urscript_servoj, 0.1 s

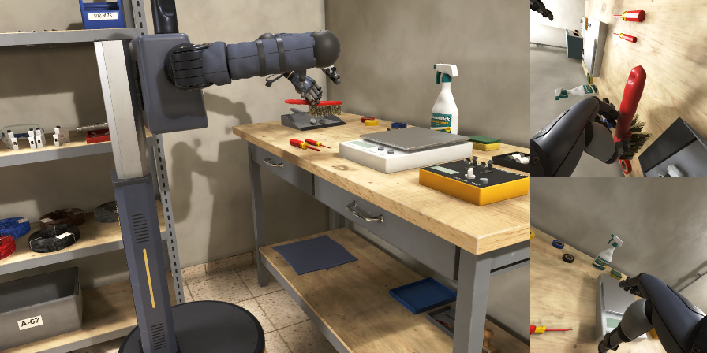R joints 94 22 -85 120 -139 115 -77, 520 -64 1125, 32 -12 -94, 88 -32 34, 96, tips 15 -12 123, 21 106 124, 4 106 125, -13 107 122, -28 104 102. L joints 99 52 -109 74 -58 41 84, 693 312 1027, 62 16 -77, -3 98 17, 30, tips 16 -24 124, 23 -69 126, 5 -68 125, -12 -59 121, -28 -64 109. Torso joints 725. Camera -169 -1309 1254, 34 89 -29, 93 -37 -6
servoj([1.6410, 0.3908, -1.4829, 2.0905, -2.4195, 2.0106, -1.3470]) # right
rq_move(0) # right
set_thumb([0.015, -0.012, 0.123]) # right
set_index([0.021, 0.106, 0.124]) # right
set_middle([0.004, 0.106, 0.125]) # right
set_ring([-0.013, 0.107, 0.122]) # right
set_little([-0.028, 0.104, 0.102]) # right
servoj([1.7361, 0.9016, -1.9074, 1.2947, -1.0119, 0.7126, 1.4703]) # left
rq_move(176) # left
set_thumb([0.016, -0.024, 0.124]) # left
set_index([0.023, -0.069, 0.126]) # left
set_middle([0.005, -0.068, 0.125]) # left
set_ring([-0.012, -0.059, 0.121]) # left
set_little([-0.028, -0.064, 0.109]) # left
set_torso([0.725])

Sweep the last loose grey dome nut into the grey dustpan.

servoj([1.6415, 0.3888, -1.4828, 2.0909, -2.4190, 2.0128, -1.3459]) # right
servoj([1.7532, 0.8943, -1.9137, 1.3125, -1.0272, 0.7066, 1.5033]) # left
rq_move(215) # left
set_thumb([0.021, -0.064, 0.107]) # left
set_index([0.020, -0.042, 0.116]) # left
set_middle([0.005, -0.053, 0.119]) # left
set_ring([-0.012, -0.060, 0.121]) # left
